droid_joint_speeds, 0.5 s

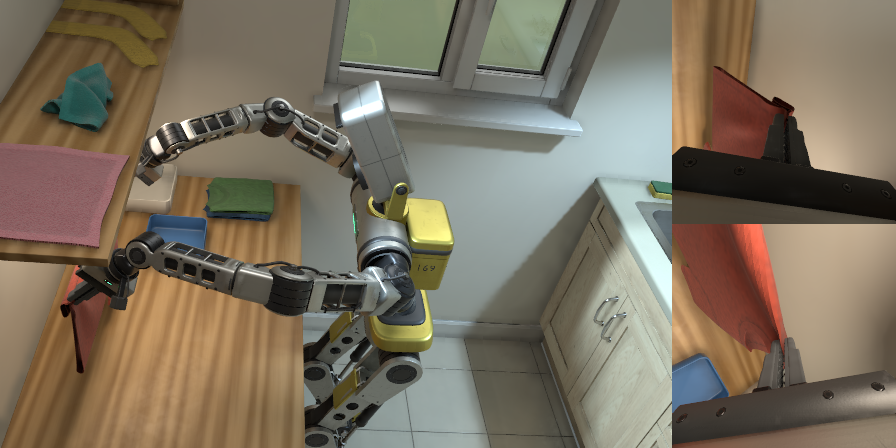R joints 114 13 -112 54 -92 56 -45, 712 -116 1139, 71 0 -71, 71 0 71, 4. L joints 119 30 -124 58 -78 47 118, 711 272 1139, 70 -1 -71, 71 0 70, 4. Torso joints 410. Base. Camera 371 1259 2226, -13 -76 -64, -99 5 14

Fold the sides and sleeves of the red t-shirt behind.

[0.08, 0.12, -0.12, 0.36, -0.03, -0.02, 0.25, 0.99, 0.06, 0.14, -0.03, 0.33, -0.18, 0.01, 0.24, 0.99, 0.000, 0.000, 0.000, 0.000]
